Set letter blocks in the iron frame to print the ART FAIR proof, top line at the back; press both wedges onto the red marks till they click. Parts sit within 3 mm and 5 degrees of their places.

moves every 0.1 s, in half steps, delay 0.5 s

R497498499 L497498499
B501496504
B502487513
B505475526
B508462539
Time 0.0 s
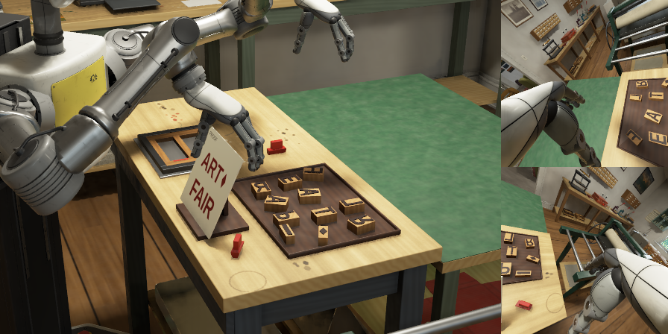C526 R488669605500600500593500463104t509490633i525612635m507613635r489613631e414652551 L541658724500600500407500537104t509510633i525388635m506387635r489387631e496658804

B511451550
L497498495 B513443559
B515437565
B516435568
B516434569
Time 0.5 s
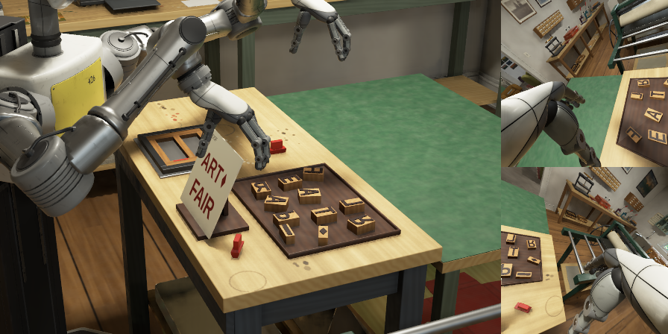C526 R492669604500600500595500468104t509490633i525612635m507613635r489613631e419652548 L539658726500600500405500533104t509510633i525388635m506387635r489387631e491658803

B515437566
B513443559
B511452550
B508462539
R497498506 B505474527
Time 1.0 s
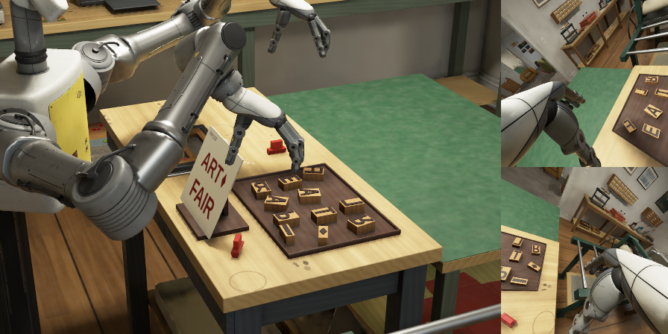C526 R507669600500600500599500489104t509490633i525612635m507613635r489613631e447652531 L526658729500600500401500511104t509510633i525388635m506387635r489387631e464658795

B502487514
hold
hold
hold
hold
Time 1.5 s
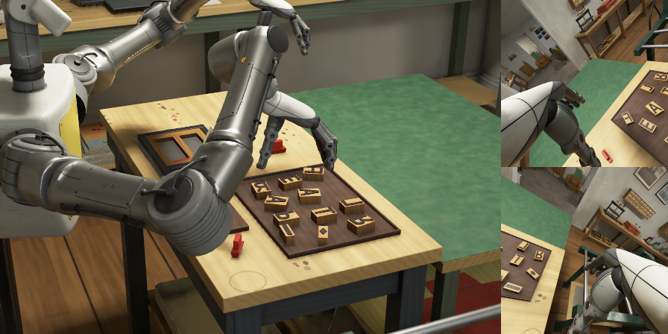C526 R520669599500600500600500507104t509490633i525612635m507613635r489613631e475652520 L516658729500600500400500493104t509510633i525388635m506387635r489387631e441658783

hold
hold
hold
hold
hold
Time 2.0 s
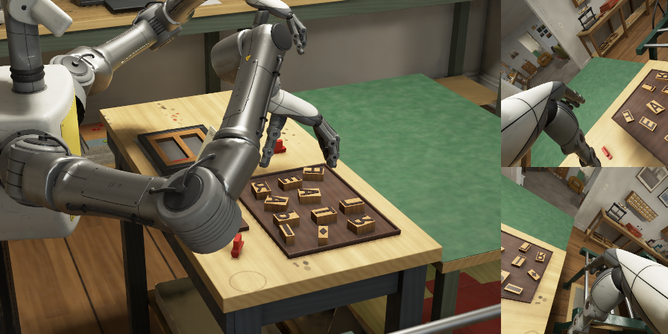C526 R521669601500600500600500509104t509490633i525612635m507613635r489613631e479652520 L515658731500600500400500492104t509510633i525388635m506387635r489387631e438658781

Li498500500m499513500r500505501
Li495500500m498542489r499529498
Li493500500m499560463r499563474
Li494500500m501549448r501562447
Li496500500m502524458r505535447
Lm501505479r503509469
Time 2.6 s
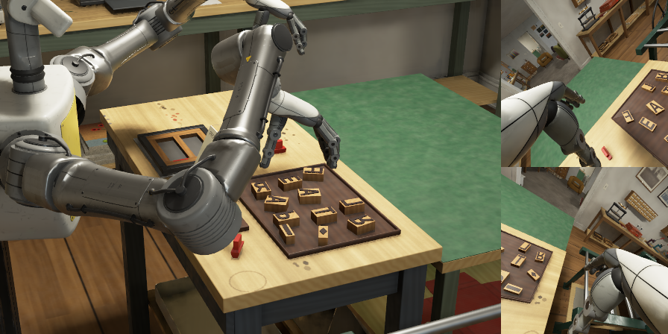C526 R521669600500600500600500509104t509490633i525612635m507613635r489613631e479652520 L515658730500600500400500492104t509510633i525388635m506387635r489387631e438658781

Lr499501488
Lm500500498r500501494
hold
L501502490502506504500
L506512474502520508500e519498490
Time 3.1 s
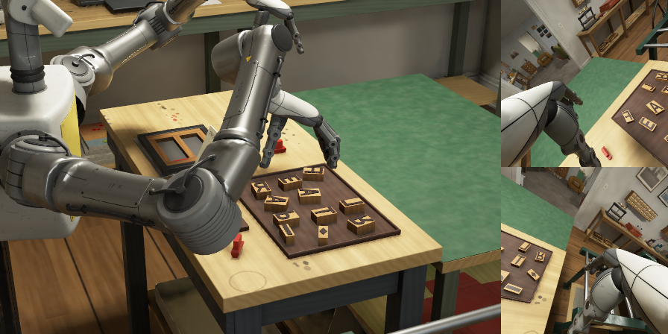C526 R521669600500600500600500509104t509490633i525612635m507613635r489613631e479652520 L515658730500600500400500492074t509510633i517388634m506452586r490456585e438658781

L512522455503536514500e526492486
L516530437504550520500e536484478
L518536420504564525500e550474466
L517538405503578526500e557466458
L515534392497586524500e558460453
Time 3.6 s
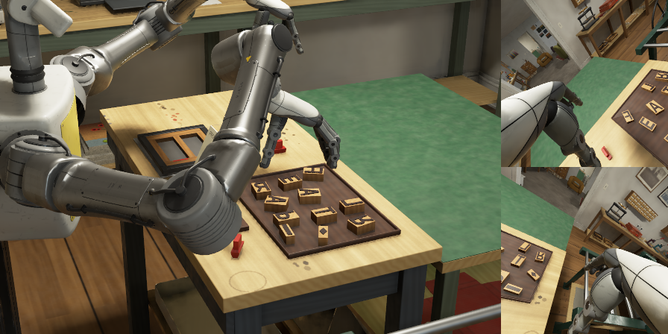C526 R521669600500600500600500509104t509490633i525612635m507613635r489613631e479652520 L515658730499600500400499493073t509510633i516390635m507453580r490457571e439658781

L512530387493590520500e559452445
L509526386488590516500e559440436
L510518388483586511500e551436434
L511510394480578504500e546432430
L514500404476568497500e536428428
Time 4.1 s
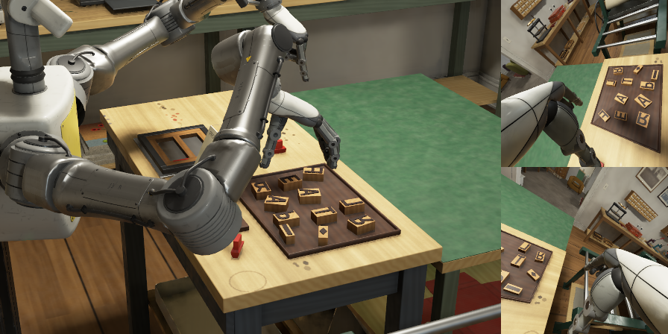C526 R521669600500600500600500509104t509490633i525612635m507613635r489613631e479653520 L519667713482598509410480539073t509510633i516390635m507453580r490457571e449652774

L516492416477558492500e526426429
L521486430477546487500e519430433
L523482442480536484500e512438439
L525482454483526482500e506448449
L521482468486518483500e505460459
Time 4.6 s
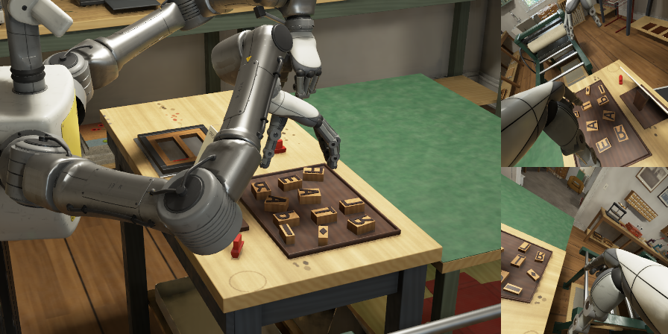C526 R521669600500600500600500509104t509490633i525612635m507613635r489613631e479652520 L522673685479596516466478591073t509510633i516390635m507453580r490457571e462637758

L516484480491512487500e502472470
L508490489493506492500e503488480
hold
hold
hold
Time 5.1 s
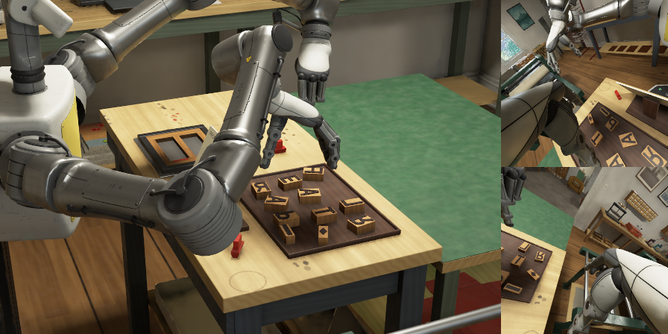C526 R521669600500600500600500509104t509490633i525612635m507613635r489613631e479652520 L528670667493600505503496600073t509510633i516390635m507453580r490457571e466620742

hold
hold
L496498502
L495496503
hold
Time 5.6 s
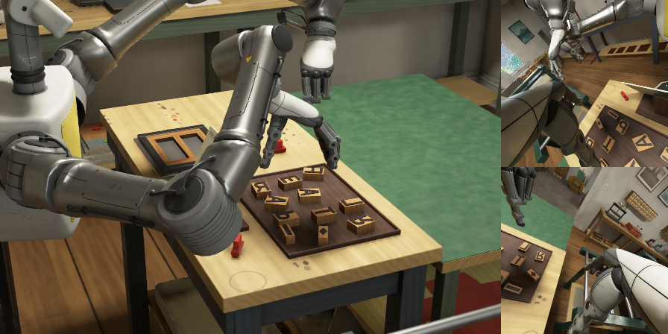C526 R521669600500600500600500509104t509490633i525612635m507613635r489613631e479652520 L531669664500600500509500600073t509510633i516390635m507453580r490457571e466615739

hold
hold
R498498492e493496492 L499500494t501496501i500502501
R499498482e483490482 L501500488t501493501i500505501e514514492
R501498463e469486467 L502506478t502490501i500509501e522526490
R502498449e459492458 L505518468t502490500i500510500e529536487
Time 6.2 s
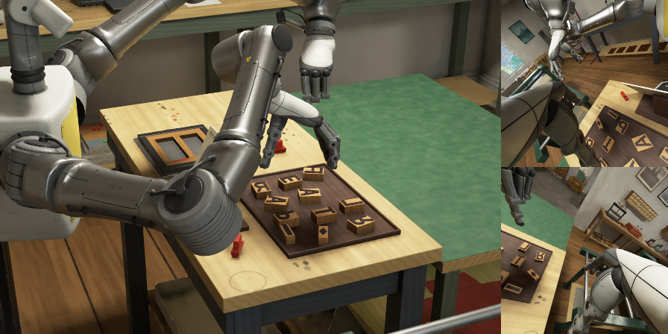C526 R521669600500600500600500509104t509490633i525612635m507613635r489613631e479652520 L531668664500600500509500600073t509510633i516390635m507453580r490457571e465615739

R502498433 L508534455t502490500i500510500e537542480
R504498423 L508552448t502491500i500509500
R505498420 L510574447t502491500i500509500
R505498420 L512590446t500492500i500507500m500500499r500500499e536542465
R505498420 L510610447501502497500t500501500i500498500m500500501r499500500e539548459
R505498420 L510620447t500501500i500499500m500500501e541558458
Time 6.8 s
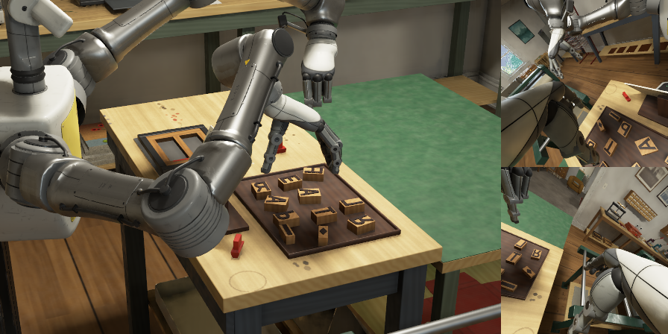C526 R521669593500600500600500509104t509490633i525612635m507613635r489613631e473650513 L532670660500600500509500600057t510500634i516399636m507453580r490457571e469619737

R506498422 L508616452t500497500i500505500m500500501r500500501e537560459
R505496425 L508602459t501482498i501520498m500500497r500499498e532556462
R503496430 L504584470t500500499i500498500m500500499r501500500e524548469
R502496440 L503564480t500502500i500496500e517538477
R501498459 L501544493i499491500
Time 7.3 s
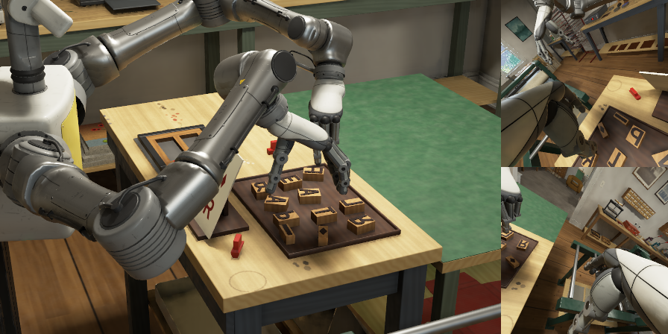C526 R523669573500600500600500509104t509490633i525612635m507613635r489613631e458650500 L535690646499600501509500600040t512488634i516410636m507453580r489457571e478629730

R498498476 L500526500t500503500i500498499m500500501r500500501
R499498489 Lt500501500
L496502502i500499500
hold
R496498502
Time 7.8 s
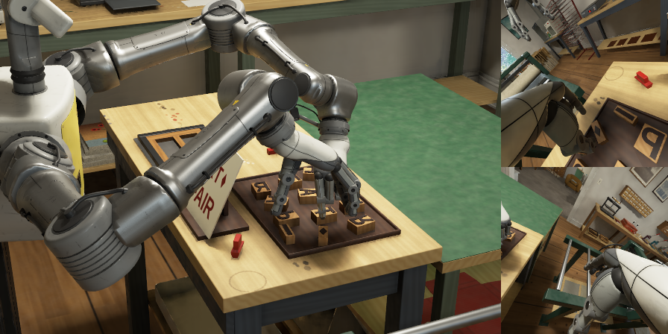C526 R525669554500600500600500509104t509490633i525612635m507613635r489613631e443649493 L538715636500600501510499600035t513485634i517413636m507453579r490457571e485641721

hold
hold
R496496505
hold
R496496505
hold
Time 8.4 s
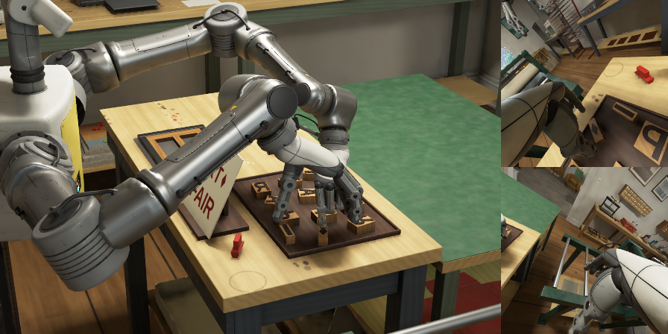C526 R525669550500600500600500509104t509490633i525612635m507613635r489613631e441648492 L538718636500600501510499600039t512487634i516411635m507453580r490457572e485643721

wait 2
L498510501
L497520499
L497530499
L498532501
L499532503
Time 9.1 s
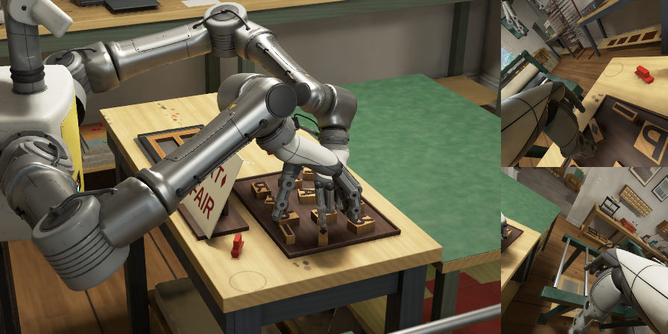C526 R525669551500600500600500509104t509490633i525612635m507613635r489613631e441648492 L538718636500600501510499600039t512487634i516411635m507453580r490457572e485643721

L498526501e503518494
L498518501e504512491
L496510502
L496504502
hold
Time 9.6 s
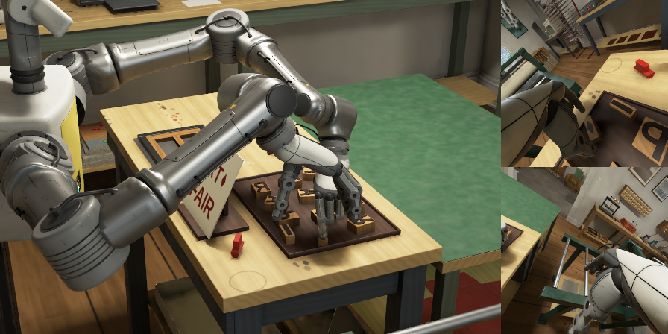C526 R525669551500600500600500509104t509490633i525612635m507613635r489613631e441648492 L538725635500600501510499600039t512487634i516411635m507453580r490457572e486647721

hold
Li500502500
Lt501497500i500505500
Lt501493500i500509500
Lt502490500i500511500
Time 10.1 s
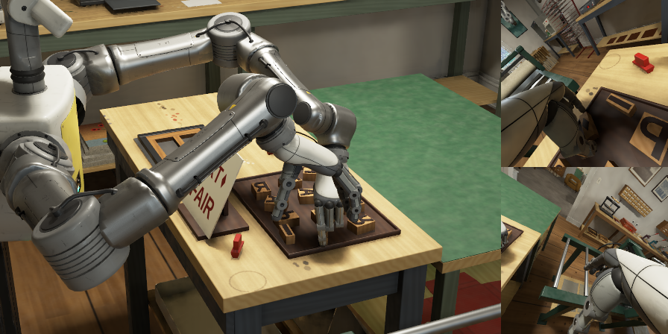C526 R525669551500600500600500509104t509490633i525612635m507613635r489613631e441648492 L538729635500600501510499600039t512487634i516411635m507453580r490457572e487649720

Li500512500
Lt499503500i500501500
Lt500496499i501508498m500500498r500500498
Lt500487498i502514497m500500496r500500497
L498496501t501480497i502518496r500500497
L498484501t501481497m500500497r500500497
L496466505498500501500t502478496i502519496m500500497r500500497
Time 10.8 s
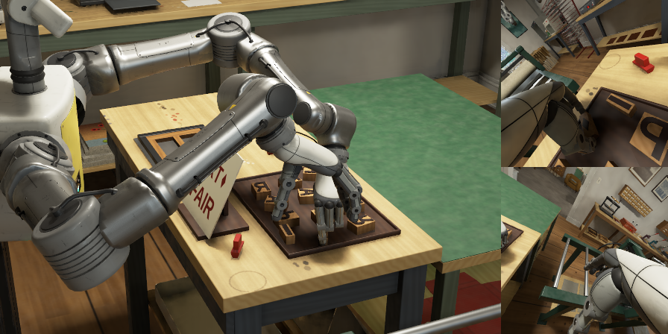C526 R525669551500600500600500509104t509490633i525612635m507613635r489613631e441648492 L538729635500600501510499600029t513481634i516419636m507453580r490457572e487649720

L490446515498502501500t502479496i502520496m500500497r500500497
L480434531500506500500t501479496m500500497r500500497e485466526
L466444555500512500500t501479496m500500497r500500497e476472549
L453468578498518501500t501479496m500500497r500499497e473490567
L440488600498524501500t501479496m500500497r500499497e462502586
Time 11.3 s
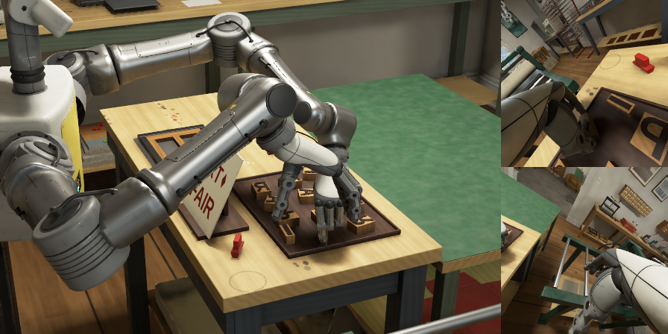C526 R525669551500600500600500509104t509490633i525612635m507613635r489613631e441648492 L538728635500600501510499600028t513482634i517421635m507453576r490457568e487648720

L432496614498526501500t501479496m500500497e456506592
L429498620499528503500t501479496m500499498r499499498e451510590
L427498621499530503500t501479496m500499498e446510586
L428500619499530503500t501479496m500499499r499498499e442510581
L428500619499528503500t501479496e441506573
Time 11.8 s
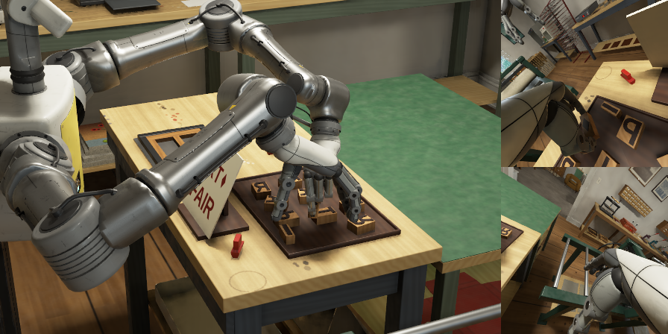C526 R525669550500600500600500509104t509490633i525612635m507613635r489613631e441648492 L532716645501600500517500599028t513481634i517421635m507453571r490456563e481642731

L427502621500528504500t501479496e439508567
L429500620500528504500t501479496e436504562
L427500621500530504500t501479496e434506558
L428498619500530504500t501479496e433502552
L428500619500528504500t501479496e431504549
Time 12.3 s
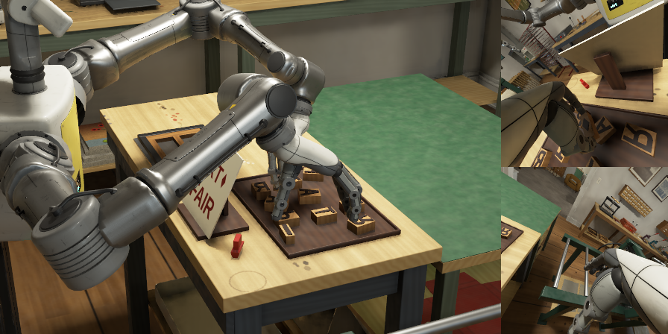C526 R525669551500600500600500509104t509490633i525612635m507613635r489613631e441648492 L515715674501600498540502591029t513482634i517421635m507452568r489455560e467642755

L428500619500528504500t501479496e430498542
L429500620500528504500t501479496e430498538
L428500619500530504500t501479496e431498533
L428500619500530504500t501479496e429496529
L428500619502528504500t501479496
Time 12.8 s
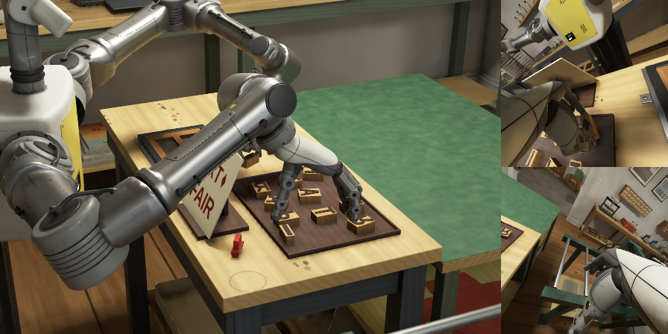C526 R525669551500600500600500509104t509490633i525612635m507613635r489613631e441648492 L497715705499600497562503579029t513482634i517421635m507452568r489454560e448643772

L428500619502528504500t501479496
L429500618502528504500t502479496
L434502609502526504500t502479496
L442504595502524504500t502479496
L456514569502518504500t502479496
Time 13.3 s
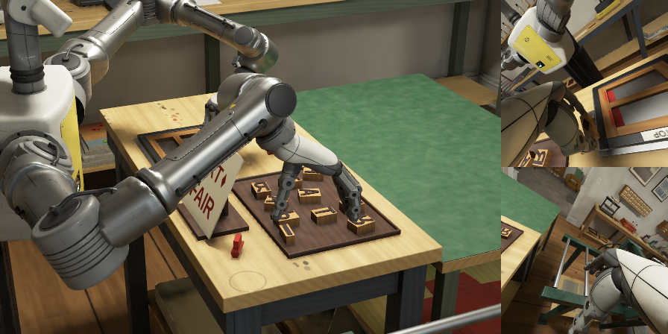C526 R525669551500600500600500509104t509490633i525612635m507613635r489613631e441648492 L479715734497600496579505561029t513482634i517421635m507452568r489454560e428642782

L469524548501512502500t502479496
L484526525t502479496
L494520510503504501500t502479496
Lt502479496
L497502499t502479496
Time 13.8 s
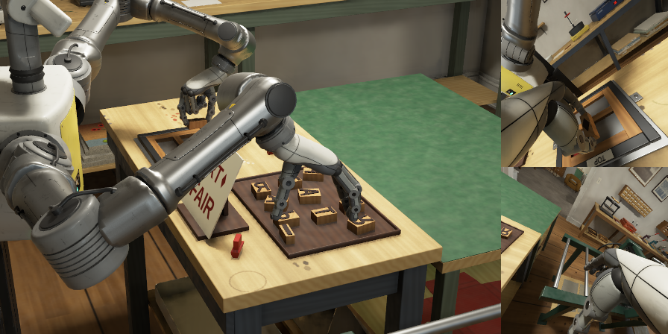C526 R525669551500600500600500509104t509490633i525612635m507613635r489613631e441648492 L463715763495600496591507542029t513481634i517421636m507452568r489454560e410641787

Lt502479496
Lt502479496
Lt502479496
Lt502479496
Lt502479496
